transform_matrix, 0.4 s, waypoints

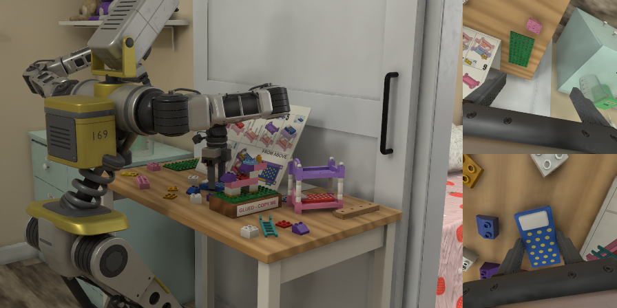R 400 -30 22, 0 0 -100, 96 27 0, 54. L 418 360 264, 44 0 -90, 0 100 0, 110. Base. Camera -848 -1238 498, 72 66 -21, 68 -74 1
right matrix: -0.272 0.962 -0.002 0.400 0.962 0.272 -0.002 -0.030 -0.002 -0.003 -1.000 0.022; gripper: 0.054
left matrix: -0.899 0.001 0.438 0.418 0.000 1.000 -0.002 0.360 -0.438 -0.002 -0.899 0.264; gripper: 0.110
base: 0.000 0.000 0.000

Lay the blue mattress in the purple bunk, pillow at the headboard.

right matrix: -0.289 0.957 -0.002 0.400 0.957 0.289 -0.002 -0.031 -0.002 -0.003 -1.000 0.049; gripper: 0.044
